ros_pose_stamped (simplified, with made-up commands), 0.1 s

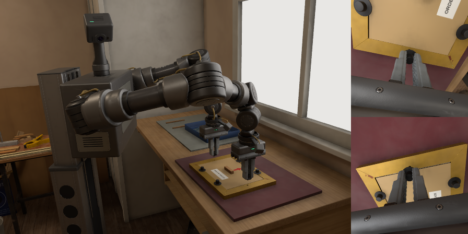R 581 -174 70, 1 0 -100, -91 -42 0, 12. L 480 40 68, 0 0 -100, -91 -42 0, 12. Base. Camera 394 -1080 556, -6 96 -28, 100 5 -5
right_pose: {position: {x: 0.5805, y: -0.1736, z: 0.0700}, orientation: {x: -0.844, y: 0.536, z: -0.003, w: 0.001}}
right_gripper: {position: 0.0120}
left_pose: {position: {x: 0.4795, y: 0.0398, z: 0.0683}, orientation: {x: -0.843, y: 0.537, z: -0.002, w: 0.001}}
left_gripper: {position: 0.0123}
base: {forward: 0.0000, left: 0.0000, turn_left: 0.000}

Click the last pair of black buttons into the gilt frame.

right_pose: {position: {x: 0.5794, y: -0.1732, z: 0.0558}, orientation: {x: -0.844, y: 0.536, z: -0.003, w: 0.001}}
right_gripper: {position: 0.0003}
left_pose: {position: {x: 0.4797, y: 0.0398, z: 0.0551}, orientation: {x: -0.843, y: 0.537, z: -0.003, w: 0.001}}
left_gripper: {position: 0.0003}
